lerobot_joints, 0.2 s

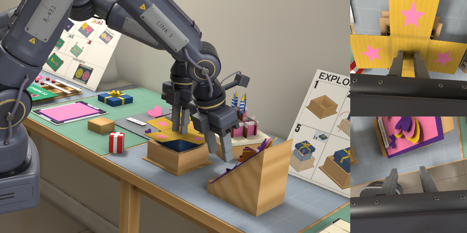R joints -7 27 -32 102 7 30 -32, 507 -348 148, 32 3 -95, 7 -100 0, 42. L joints -19 72 22 53 -41 72 60, 572 -77 97, 0 0 -100, 24 -97 0, 20. Torso joints 529. Camera -176 -1228 613, 51 80 -33, 85 -52 6
{"right_j1.pos": -7.5, "right_j2.pos": 26.9, "right_j3.pos": -32.2, "right_j4.pos": 101.9, "right_j5.pos": 7.2, "right_j6.pos": 30.5, "right_j7.pos": -31.8, "right_grip.pos": 38, "left_j1.pos": -19.0, "left_j2.pos": 71.8, "left_j3.pos": 21.9, "left_j4.pos": 53.2, "left_j5.pos": -40.7, "left_j6.pos": 72.1, "left_j7.pos": 60.1, "left_grip.pos": 18, "t1.pos": 529.4}

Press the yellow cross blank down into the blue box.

{"right_j1.pos": -7.4, "right_j2.pos": 27.2, "right_j3.pos": -32.1, "right_j4.pos": 101.6, "right_j5.pos": 7.3, "right_j6.pos": 30.7, "right_j7.pos": -31.7, "right_grip.pos": 38, "left_j1.pos": -18.8, "left_j2.pos": 73.3, "left_j3.pos": 21.4, "left_j4.pos": 53.0, "left_j5.pos": -41.0, "left_j6.pos": 70.8, "left_j7.pos": 60.1, "left_grip.pos": 18, "t1.pos": 528.9}
